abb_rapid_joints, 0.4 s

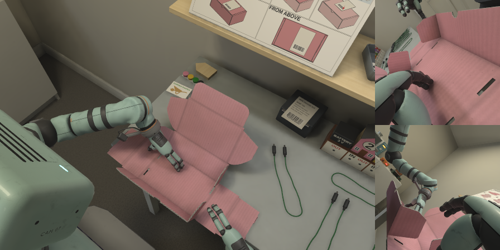R joints -14 37 1 127 122 -59 -57, 325 -177 878, 32 61 -72, 28 67 69, 81, tips 13 -16 100, 18 95 101, 3 95 102. L joints 36 35 -34 103 99 -91 -16, 419 85 807, -2 -2 -100, 0 100 -2, 81, tips 12 22 97, 18 -100 97, 3 -101 99. Torso joints 233. Base. Camera 118 -226 1653, 45 32 -83, 59 -81 0
T_ROB_R: MoveAbsJ [-13.9,37.1,1.0,126.7,122.2,-59.5,-56.9], vmax, fine, tool0;
T_ROB_R: g_MoveTo 80.6;
T_ROB_R: Set_thumb [12.8,-16.0,100.0];
T_ROB_R: Set_index [17.8,94.7,100.6];
T_ROB_R: Set_middle [3.3,95.2,102.1];
T_ROB_L: MoveAbsJ [35.8,34.7,-33.5,102.7,98.9,-90.5,-16.4], vmax, fine, tool0;
T_ROB_L: g_MoveTo 80.6;
T_ROB_L: Set_thumb [12.4,21.7,97.0];
T_ROB_L: Set_index [17.6,-100.0,97.5];
T_ROB_L: Set_middle [3.2,-100.7,98.9];
Set_torso [233.4];
Set_base [0.0,0.0,0.0];

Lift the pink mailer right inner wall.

T_ROB_R: MoveAbsJ [-32.0,20.4,7.3,122.5,130.2,-61.4,-79.5], vmax, fine, tool0;
T_ROB_R: Set_thumb [12.6,-16.2,99.6];
T_ROB_R: Set_index [17.8,94.9,100.4];
T_ROB_R: Set_middle [3.4,95.4,101.4];
T_ROB_L: MoveAbsJ [36.3,34.4,-34.6,102.1,98.2,-91.2,-15.7], vmax, fine, tool0;
T_ROB_L: Set_thumb [13.4,21.6,97.1];
T_ROB_L: Set_index [18.0,-100.6,97.5];
T_ROB_L: Set_middle [5.2,-97.8,99.9];
Set_base [-0.1,0.0,0.0];
